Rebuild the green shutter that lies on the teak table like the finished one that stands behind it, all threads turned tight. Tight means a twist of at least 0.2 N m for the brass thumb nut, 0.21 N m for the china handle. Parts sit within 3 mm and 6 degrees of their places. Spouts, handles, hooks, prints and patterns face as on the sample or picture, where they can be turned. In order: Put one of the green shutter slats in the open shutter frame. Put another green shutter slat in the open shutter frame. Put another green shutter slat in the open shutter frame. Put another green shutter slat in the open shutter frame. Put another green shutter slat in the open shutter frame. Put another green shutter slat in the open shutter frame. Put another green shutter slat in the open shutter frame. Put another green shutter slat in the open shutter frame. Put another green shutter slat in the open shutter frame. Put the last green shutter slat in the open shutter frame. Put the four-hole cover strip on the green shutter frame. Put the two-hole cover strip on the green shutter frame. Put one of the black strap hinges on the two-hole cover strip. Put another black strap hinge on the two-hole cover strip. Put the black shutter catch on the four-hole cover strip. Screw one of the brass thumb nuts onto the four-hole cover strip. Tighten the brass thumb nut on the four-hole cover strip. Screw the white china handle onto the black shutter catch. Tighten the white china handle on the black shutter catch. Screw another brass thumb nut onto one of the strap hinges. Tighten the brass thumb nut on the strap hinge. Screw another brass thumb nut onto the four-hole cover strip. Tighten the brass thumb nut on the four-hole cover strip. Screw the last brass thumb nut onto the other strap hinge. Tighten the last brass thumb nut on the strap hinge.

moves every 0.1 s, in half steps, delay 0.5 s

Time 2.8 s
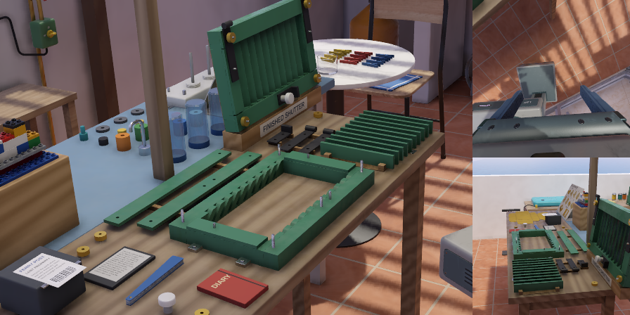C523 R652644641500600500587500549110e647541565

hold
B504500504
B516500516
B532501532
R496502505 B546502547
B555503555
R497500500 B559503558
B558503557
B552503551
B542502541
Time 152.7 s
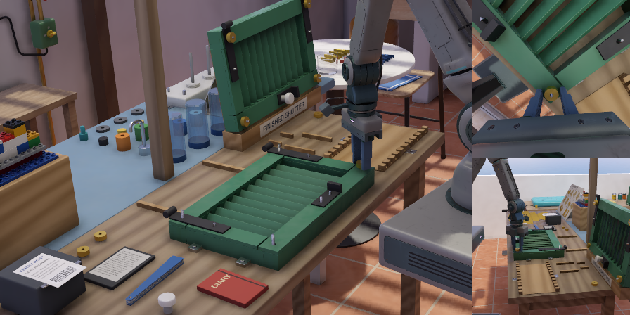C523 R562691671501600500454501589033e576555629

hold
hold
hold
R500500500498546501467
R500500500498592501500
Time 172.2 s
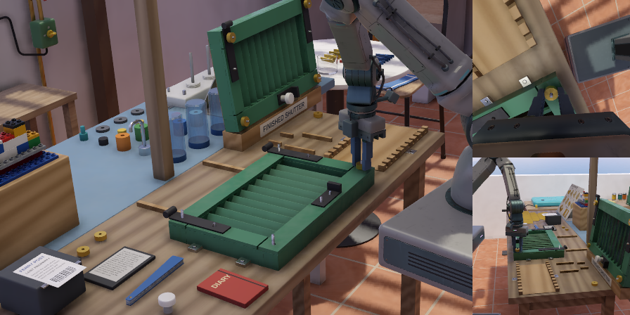C523 R562691671500600499547499411024e547570612

R502502499500504500510
R502502499500502500508
hold
hold
hold
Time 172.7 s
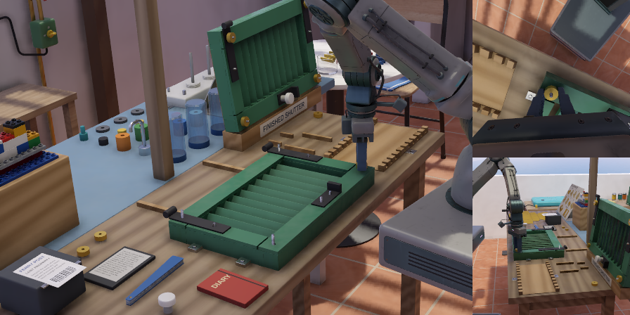C523 R562691671500600500493500400025e541575608

hold
R500478500
R499452498
R490426488500490500500e525466447
R475420473500478500512
R449442445500454500500
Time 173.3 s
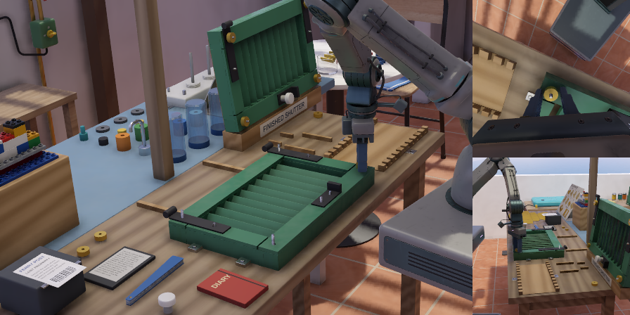C523 R562692671500600500492500400033e541575609

R428472420500432500500
R416492405499420498500
R412498402499418498500
R413500404500418500500e531484439
R414500406500418500500e530488447
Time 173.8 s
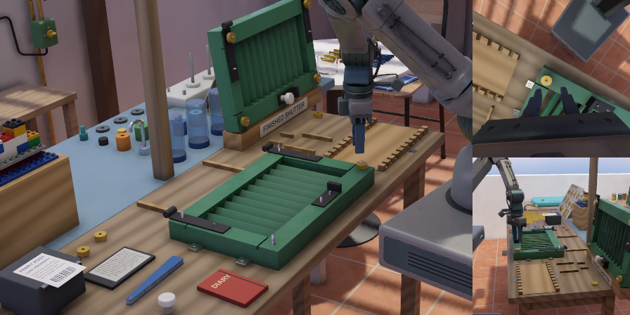C523 R558677667500600500503500400045e546568599

R413500404500418500500e526492456
R413500404498418501500e522496464
R413500404498418501500
R413500404498418501500
R411500405498420501500
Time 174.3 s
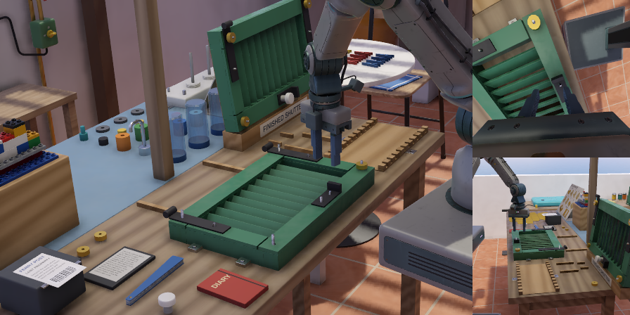C523 R537675643501600501568500426045e557561580

R413500404498420501500
R413500404500418500500e488518474
R413500404500418500500e482522473
R413500404498418501500e477526479
R413500404498420501500
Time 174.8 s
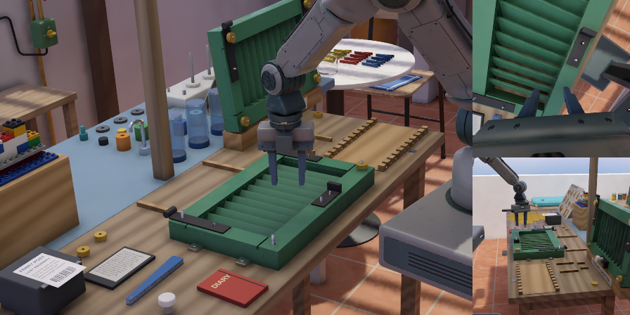C523 R514675618501600501600499492045e562560570

R414500406498420501500
R413500404500418500500
R411500405500418500500
R413500404498420501500e457550485
R414504406498420501500
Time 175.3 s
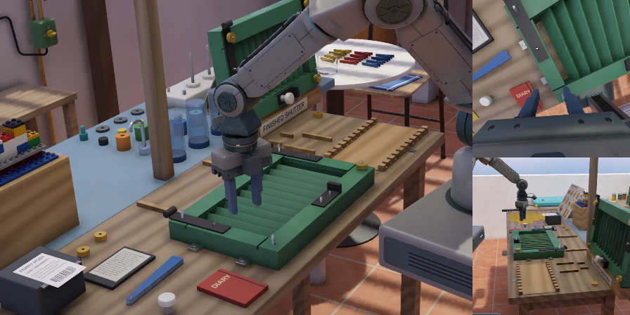C523 R491675592501600501579499561045e558565564

R418512408498422501500
R432542425498436501500
R450572446498454501500
R472574473499476503500
R490556492499492503500
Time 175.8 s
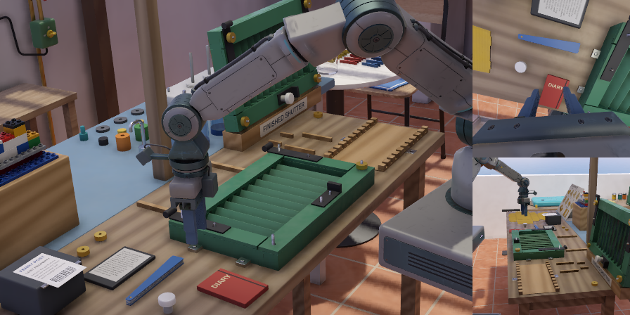C523 R469675567501600501517499598045e548575561

R501528502
R501510502500500500500
hold
hold
R504516499
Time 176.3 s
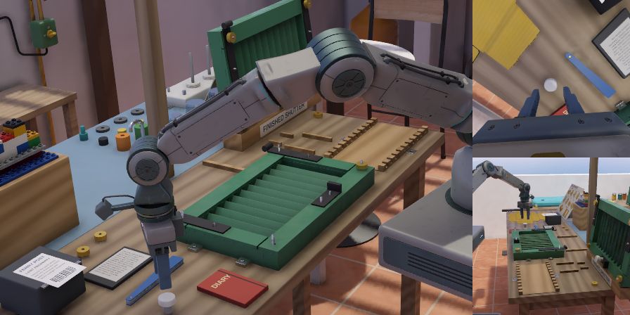C523 R456689552500600500474500597045e536593559

R506534498
R505544497
R502538499e494520492
R500522500
R500508500
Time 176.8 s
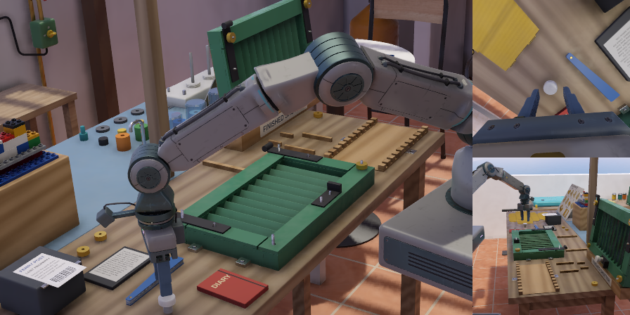C523 R456691552500600500474500597045e535594559

hold
R501500502500500500460
R500498500500500500460
R500498500500500500460
hold
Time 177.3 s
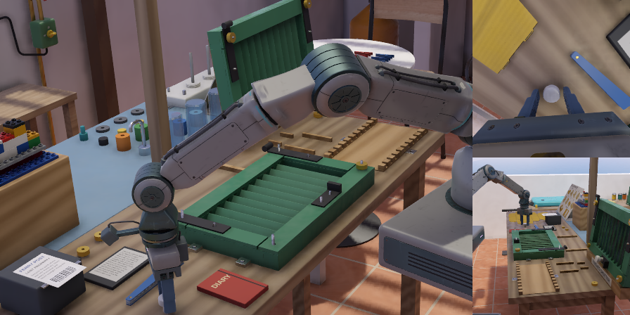C523 R457700552500600500474500597045e534599557

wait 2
R502478503500498500500
R508458509500494500500
R535450535500476500500
R564460561500456500500
R583468582500440500500
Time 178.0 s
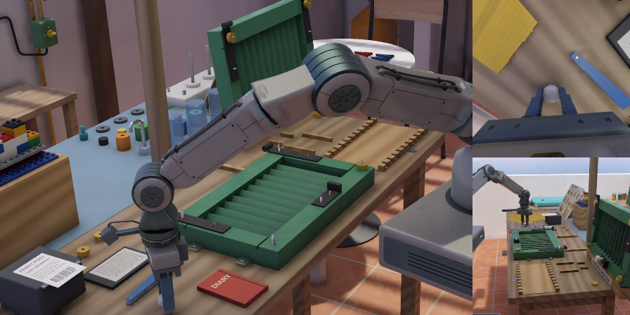C523 R457700552500600500474500597030e534599557

R590474589499434498500e543412555
R592480593499432498500
R594480591502432499500
R594478591502432499500
R593478590502432499500
